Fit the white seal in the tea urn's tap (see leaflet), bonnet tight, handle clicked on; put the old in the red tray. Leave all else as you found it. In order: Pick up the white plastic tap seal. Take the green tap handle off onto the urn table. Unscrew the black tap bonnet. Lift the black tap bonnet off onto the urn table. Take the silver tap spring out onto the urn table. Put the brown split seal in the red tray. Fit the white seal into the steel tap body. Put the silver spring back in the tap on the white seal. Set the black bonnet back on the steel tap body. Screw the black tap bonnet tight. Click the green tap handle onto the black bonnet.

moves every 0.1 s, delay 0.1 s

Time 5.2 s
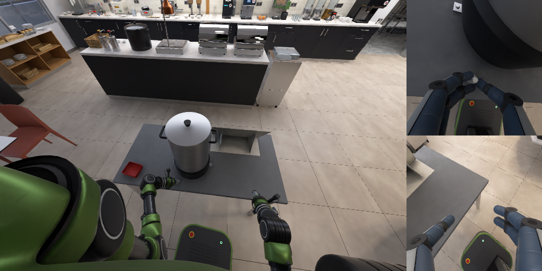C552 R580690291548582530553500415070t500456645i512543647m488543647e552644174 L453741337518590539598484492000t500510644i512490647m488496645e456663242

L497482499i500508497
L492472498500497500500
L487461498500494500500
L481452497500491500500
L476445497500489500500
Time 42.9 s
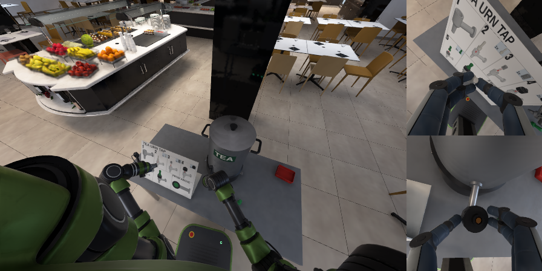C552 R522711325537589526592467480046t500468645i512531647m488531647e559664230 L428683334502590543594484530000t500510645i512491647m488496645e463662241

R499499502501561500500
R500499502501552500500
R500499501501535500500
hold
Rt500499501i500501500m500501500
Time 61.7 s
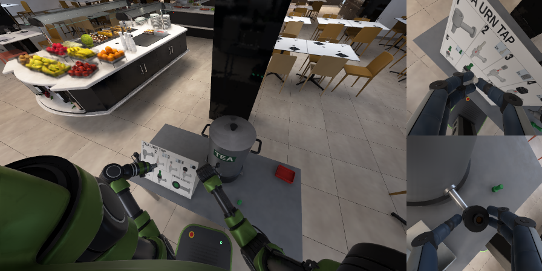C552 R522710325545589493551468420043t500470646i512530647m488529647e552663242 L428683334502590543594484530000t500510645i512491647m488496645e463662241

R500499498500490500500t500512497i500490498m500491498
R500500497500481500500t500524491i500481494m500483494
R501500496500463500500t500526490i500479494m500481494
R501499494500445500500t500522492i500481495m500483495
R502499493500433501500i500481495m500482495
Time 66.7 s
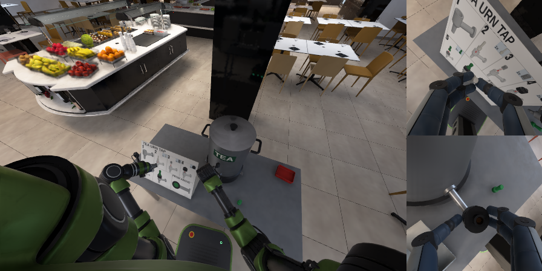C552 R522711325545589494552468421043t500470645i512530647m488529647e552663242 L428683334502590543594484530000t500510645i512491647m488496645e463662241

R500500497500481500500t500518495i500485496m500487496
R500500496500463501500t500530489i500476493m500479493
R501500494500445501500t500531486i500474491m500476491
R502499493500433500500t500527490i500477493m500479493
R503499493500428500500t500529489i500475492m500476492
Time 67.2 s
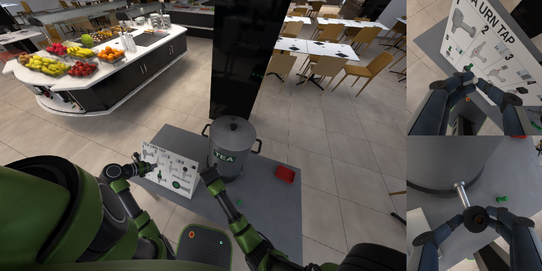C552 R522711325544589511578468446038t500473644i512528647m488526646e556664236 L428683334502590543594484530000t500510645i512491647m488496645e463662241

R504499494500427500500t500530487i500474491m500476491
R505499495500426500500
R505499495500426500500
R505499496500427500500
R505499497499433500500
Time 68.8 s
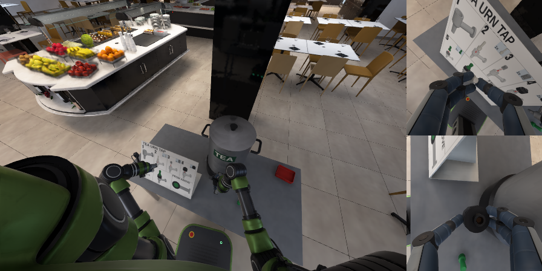C552 R523710324478589540534469589039t500472644i512529647m488527647e558664233 L428683334502590543594484530000t500510645i512491647m488496645e463662241

R499499498499521501500t500497500i500502500m500502500
R499499499498533502500t500498500
R498499499497546502500
R497499500497557503500
R496499500498563504500m500502499
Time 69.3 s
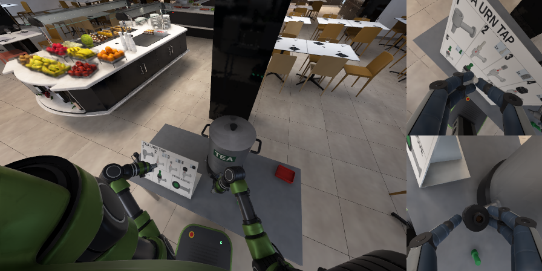C552 R523710324493590543563471572045t500469644i512532647m488530647e559664229 L428683334502590543594484530000t500510645i512491647m488496645e462662241

R496498500499566504500t500499501m500502500
R497498501500567505500m500502500
R497498502501567505500
R498499502502566505500t500499500
R498498502502565504500
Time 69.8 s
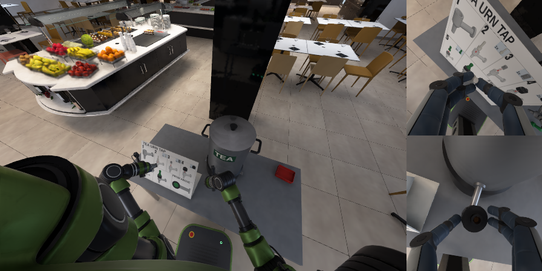C552 R522710325526591531596476490048t500467645i512532647m488532647e560664228 L428683334502590543594484530000t500510645i512491647m488496645e462662241

R498499502502560503500
R498499502502552502500
R499499501502534501500
hold
hold
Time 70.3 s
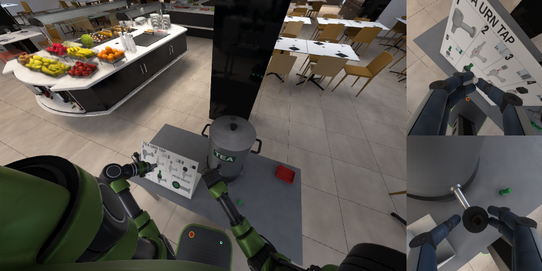C552 R522710325538592505559480422048t500467645i512532647m488532647e556664235 L428683334502590543594484530000t500510645i512491647m488496645e463662241

R500499498500501500500
hold
hold
Rt500505500i500494499m500495500
R501500499500498500500
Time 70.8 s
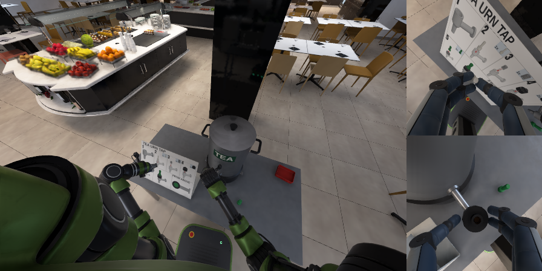C552 R522710325539592504556480419048t500467645i512532647m488532647e556664236 L428683334502590543594484530000t500510645i512491647m488496645e463662241

R501500499500497500500i500494500m500495500
R501499498500496500500t500504500i500501500m500495500
R500499498500490500500t500505499i500496499m500496499
R500499498500482500500t500517495i500486496m500487496
R501499497500466500500t500527489i500478493m500480493
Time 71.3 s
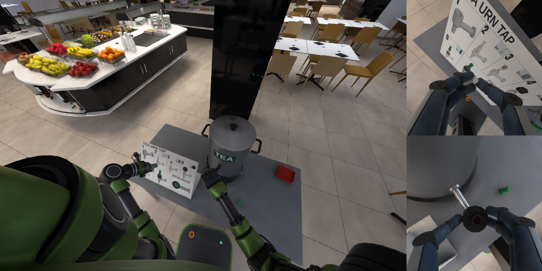C552 R522710325538592507562480424040t500471645i512529647m488527647e556664235 L428683334502590543594484530000t500510645i512491647m488496645e463662241

R501499496500451500500t500522492i500482495m500483495
R502498495500441500500i500482495m500483495
R502498495500437501500t500524491i500480494m500480494
R503497495500436501500t500527489i500477493m500478493
R503497496500435501500t500530487i500475492m500477492
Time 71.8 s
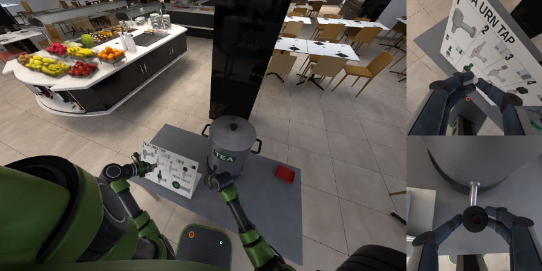C552 R522710324524592530597479486036t500473644i512527646m488525646e561664227 L428683334502590543594484530000t500510645i512491647m488496645e463662241

R503497496500435501500m500477492
R504497497500436501500
R503496497500442501500
R503496497500450500500
R502496497500467500500
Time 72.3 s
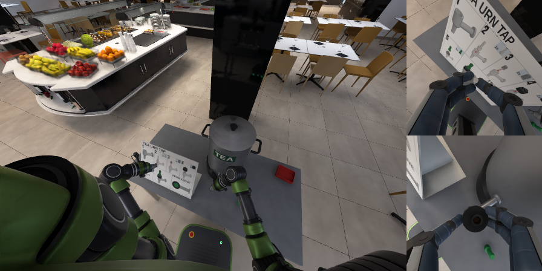C552 R522710324489592538571480568036t500473644i512527646m488525646e559664230 L428683334502590543594484530000t500510645i512491647m488496645e463662241

hold
hold
hold
hold
hold
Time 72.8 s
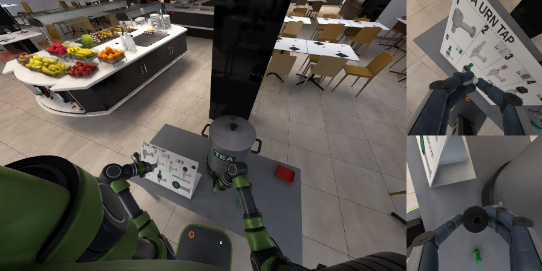C552 R523709324482592535554480582036t500473644i512527646m488525646e558664234 L428683334502590543594484530000t500510645i512491647m488496645e463662241

hold
R500499499
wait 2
R500497500500502500500t500529488i500476491
R500494501499505499500t500527490i500477492m500478493
R500490501499510499500t500526490i500478492m500479493
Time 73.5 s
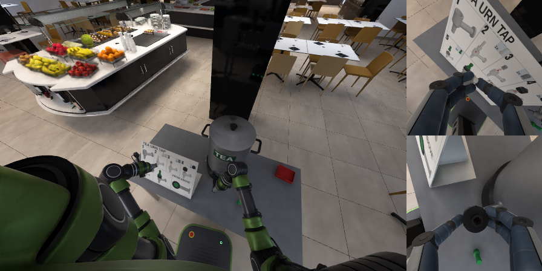C552 R522709324482592534555480581036t500473644i512527646m488525646e558664235 L428683334502590543594484530000t500510645i512491647m488496645e462662241

R500486501498516498500t500525491i500479493m500480494
R501481500499521499500i500480493
R502478498499524499500t500524492m500481494
R509479493500524500500
R518484488501523500500
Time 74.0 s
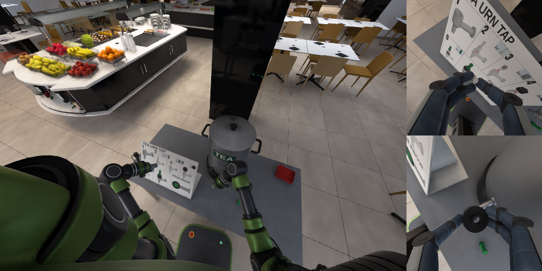C552 R523703324492593536572481567036t500473644i512527646m488526646e558664233 L428683334502590543594484530000t500510645i512491647m488496645e463662241

R530495484501521499500
R539508482501518498500
R544524484500516498500
R545538488499515498500
R544548493499515498500
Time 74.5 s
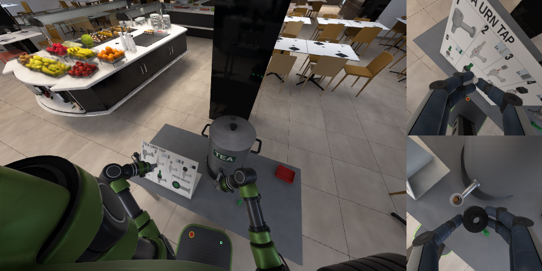C552 R535702319504593537588479542036t500473644i512526646m488526646e560663222 L428683334502590543594484530000t500510645i512491647m488496645e462662241

R543553497500514498500t500523492i500481494m500482494
R540555502501510499500
R537556507501507500500
R532556511501503501500
R527553514501500502500
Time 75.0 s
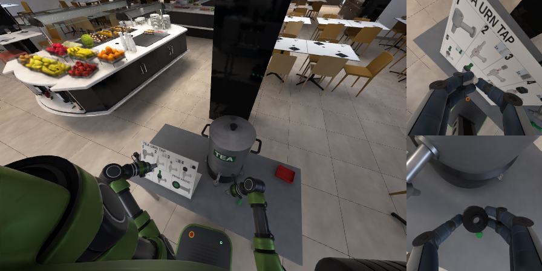C552 R553724319512593535594479526036t500473644i512526646m488526646e558663218 L428683334502590543594484530000t500510645i512491647m488496645e462662242

R520547512501498502500
R513540509
R507530504
R503521501500499500500
R501512500
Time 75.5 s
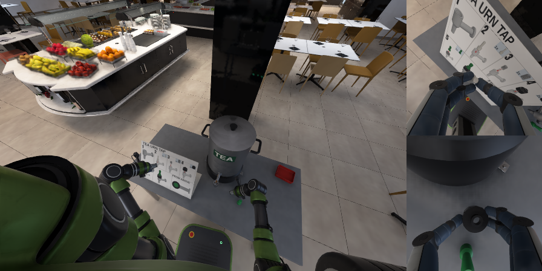C552 R561744323509593535594481527036t500473644i512526646m488526646e558664227 L428683334502590543594484530000t500510645i512491647m488496645e462662241

R500507499
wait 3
Rt500512497i500490498m500491498
R500499499t500499500i500499500m500499500
Rt500498500i500501500m500501500
Rt500497500i500502500m500502500
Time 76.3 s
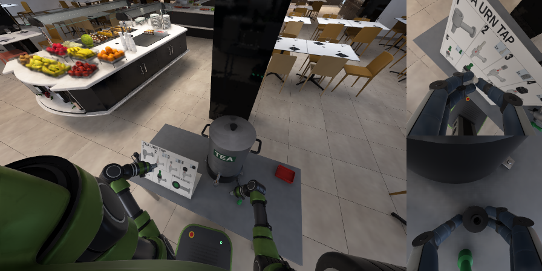C552 R562747323509593535594481528039t500471645i512528647m488526646e558664228 L428683334502590543594484530000t500510645i512491647m488496645e462662241

Rt500497500i500504500m500504500
Rt500494500i500507500m500508500
Rt500492501
Rt500492501
Rt500492501
Rt500493501
hold
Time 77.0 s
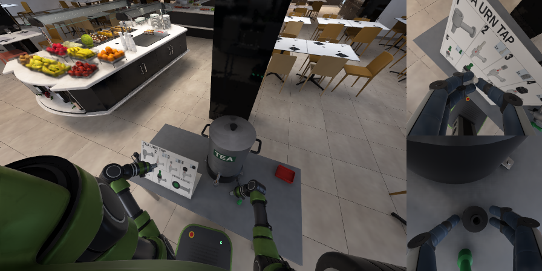C552 R562747324509593535594481527054t500464645i512535646m488535646e558664229 L428683334502590543594484530000t500510645i512491647m488496645e462662241

R499500499t500494501
R499497499
R499493499
R499486498
R498476498t500503499
R494466496500500500500t500505499
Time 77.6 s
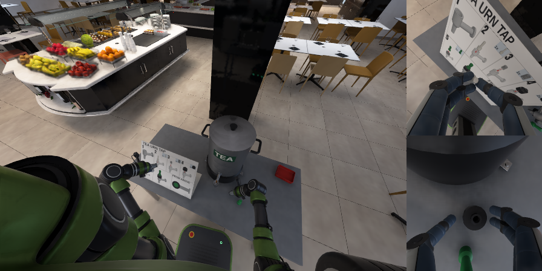C552 R562744323509593535594481528060t500458646i512535646m488535646e558664227 L428683334502590543594484530000t500510645i512491647m488496645e462662241

R486457492498500501500
R478451488497500502500t500503500
R470446484496500503500
R464444484496500504500
R460443486495500504500
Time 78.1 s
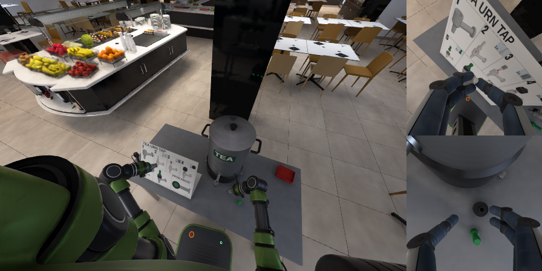C552 R554725319507594532595484528055t500463645i512535646m488535646e557663221 L428683334502590543594484530000t500510645i512491647m488496645e462662241

R457446492494500505500
R454450497493501506500
R451460505491502507500
R449472512490501507500
R454484517490500506500
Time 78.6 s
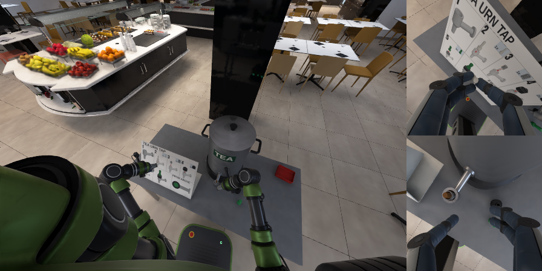C552 R534704318500597523596493528055t500463645i512535646m488535646e559664224 L428683334502590543594484530000t500510645i512491647m488496645e462662242

R465493518492498504500
R478498514494498502500
hold
hold
hold
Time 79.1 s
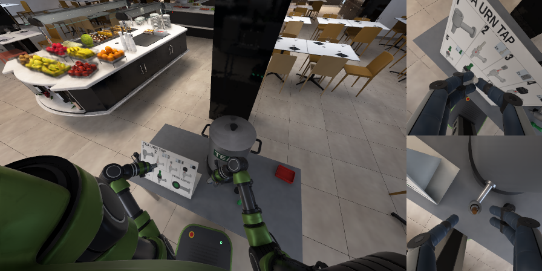C552 R523702323496599513596500529055t500463645i512535646m488535646e558664238 L428683334502590543594484530000t500510645i512491647m488496645e463662241

hold
hold
R499505501t500504500i500496500m500496500
R499510502t500512500i500488500m500488500
R498517502t500512500
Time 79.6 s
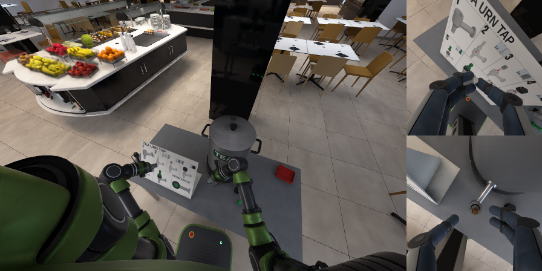C552 R522703324496599513596500530052t500465645i512534647m488534646e557664238 L428683334502590543594484530000t500510645i512491647m488496645e462662241

R498521501t500512500i500489500m500489500
R499519500t500508498i500494499m500494499
R500514500t500503500i500497500m500498500
R500507499t500507498i500494499m500495499
R500503499t500515495i500488497m500488497
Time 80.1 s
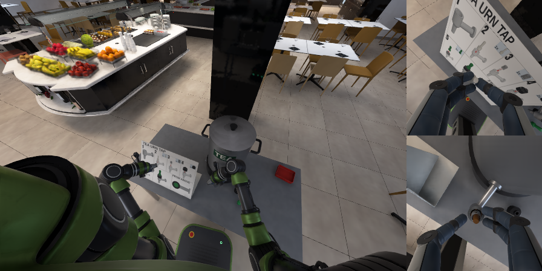C552 R522710324496599513596500530026t500479645i512521646m488522646e557664238 L428683334502590543594484530000t500510645i512491647m488496645e462662241

Rt500502500i500498500m500498500
Rt500495502i500503501m500503501
Rt500490504i500506502m500506502
Rt500494502
Rt500504500i500496500m500496500
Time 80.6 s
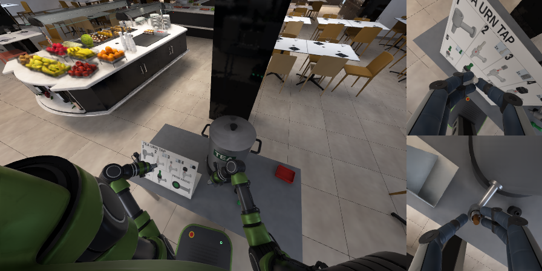C552 R522710324496599513596500530024t500479646i512520647m488520646e557664238 L428683334502590543594484530000t500510645i512491647m488496645e463662241

Ri500495500m500495500
Ri500495500m500499500
R500500499t500505500i500495500
Rt500504500i500495500m500501499
Rt500504500i500495500
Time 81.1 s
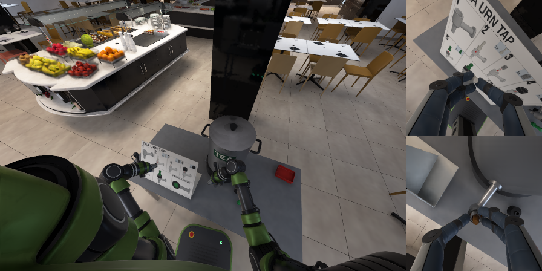C552 R522710324496599513596500530015t500485645i512515647m488520647e557664238 L428683334502590543594484530000t500510645i512491647m488496645e462662241

Rt500501499i500498499m500497499
Rt500504498i500496498m500495499
hold
Rt500503499m500497500
R500498499t500503499
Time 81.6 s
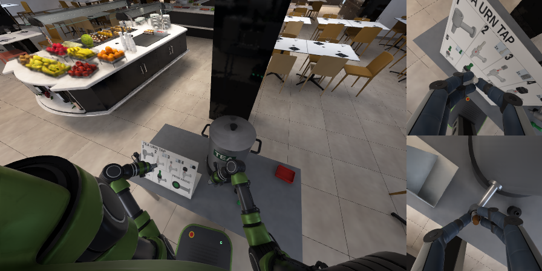C552 R522710324496599513596500530012t500487645i512514647m488517646e557664238 L428683334502590543594484530000t500510645i512491647m488496645e462662241

R500496499t500504499i500495498m500498500
R500492499m500497499
R500487499t500501500i500497499m500499500
R500482499
R500478499
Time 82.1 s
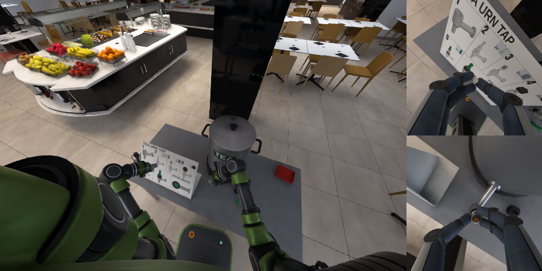C552 R522708324496599513596500530011t500487645i512514647m488516646e557664238 L428683334502590543594484530000t500510645i512491647m488496645e463662241

R501476497501499500500t500503499i500496499m500499500
R502476495502499501500
R505478487506500502500
R509482477512500504500
R512490468517501506500
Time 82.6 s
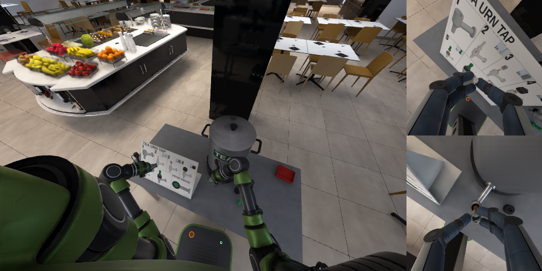C552 R523698322494598517595500530011t500487645i512514647m488516646e558664237 L428683334502590543594484530000t500510645i512491647m488496645e463662241

R514501463520501507500
R516517465518501506500t500504498i500495498m500498499
R516533470514502505500t500505498i500494498m500497499
R517546479t500503499i500495498m500499499
R518556486501501501500t500503499m500498499
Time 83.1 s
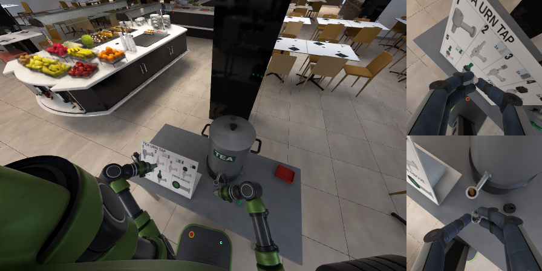C552 R528703310486590540596502529010t500487645i512514647m488515646e561661209 L428683334502590543594484530000t500510645i512491647m488496645e462662242

R519560494494500499500t500504499i500494498
R520561502487500495500
R519559509482499492500t500506498i500493497m500497499
R517557515479499490500
R513551516480499490500t500507497i500492497m500496499
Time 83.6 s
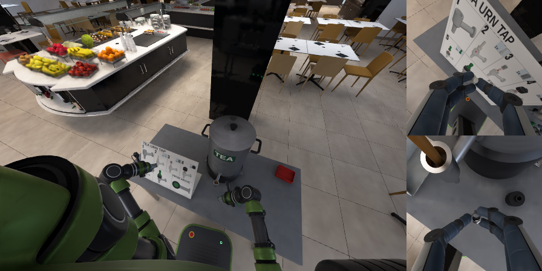C552 R536729309491596528596501529010t500487645i512513646m488515645e559662211 L428683334502590543594484530000t500510645i512491647m488496645e462662242

R509543513485499492500
R506533507490499495500
R503524502
R501516500
R500509499
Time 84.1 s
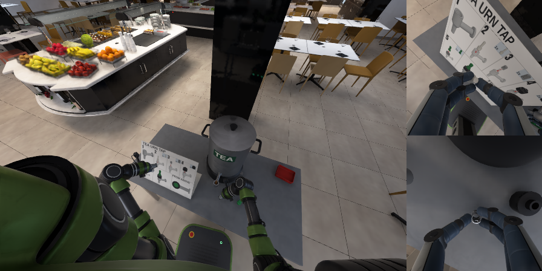C552 R540745312499600510595498530009t500488645i512513646m488515646e559664229 L428683334502590543594484530000t500510645i512491647m488496645e462662241

R500504500
hold
hold
R500500499
hold
hold
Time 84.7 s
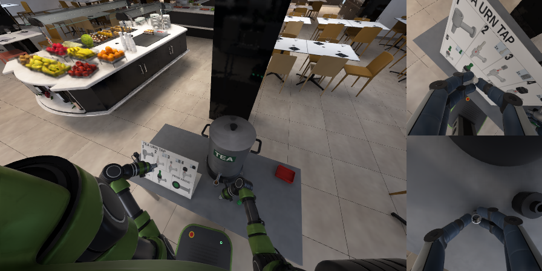C552 R540747313499600510595498530009t500488645i512513646m488515646e559664231 L428683334502590543594484530000t500510645i512491647m488496645e462662241

Rt500503499i500496499m500498500
Rt500499500i500499500m500499500
Rt500498500i500501500m500502500
Rt500497500i500503500m500503500
R500499499t500497500i500504500m500505500
R500499499t500492500i500509499m500508500
Ri500507500m500506501
Rt500494501m500503501
